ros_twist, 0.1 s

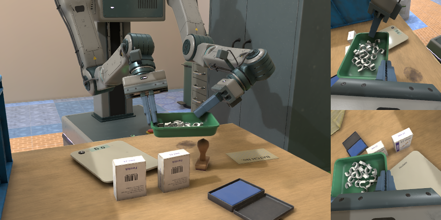R 657 -212 133, 55 -11 -83, -45 -88 -18, 2. L 665 -71 133, -26 -76 -60, -88 44 -18, 2. Camera 1373 -608 390, -82 50 -27, 52 85 0

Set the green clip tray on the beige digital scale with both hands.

right_twist: {linear: {x: -0.146, y: -0.144, z: -0.061}, angular: {x: 0.01, y: 0.01, z: -0.35}}
right_gripper: {position: 0.003}
left_twist: {linear: {x: -0.103, y: -0.155, z: -0.062}, angular: {x: -0.01, y: 0.02, z: -0.34}}
left_gripper: {position: 0.003}
